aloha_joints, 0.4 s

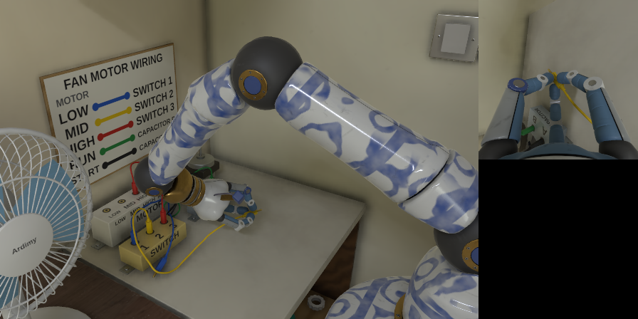R joints -9 54 -6 87 -40 76 -36, 498 -139 54, -35 -72 -60, 28 53 -80, 10, tips 0 -17 147, 12 -1 143, -10 -1 142. Torso joints 525. Base. Camera 74 531 586, 49 -75 -45, -83 -55 0
[-0.150, 0.949, -0.106, 1.510, -0.706, 1.320, -0.624, 0.07, 0.000, -0.017, 0.147, 0.012, -0.001, 0.143, -0.010, -0.001, 0.142, 0.525, 0.000, 0.000, 0.000]

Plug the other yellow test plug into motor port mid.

[-0.065, 0.747, -0.066, 1.415, -0.578, 1.232, -0.620, 0.05, 0.000, -0.016, 0.147, -0.008, -0.003, 0.131, 0.010, -0.005, 0.130, 0.526, 0.000, 0.000, 0.000]
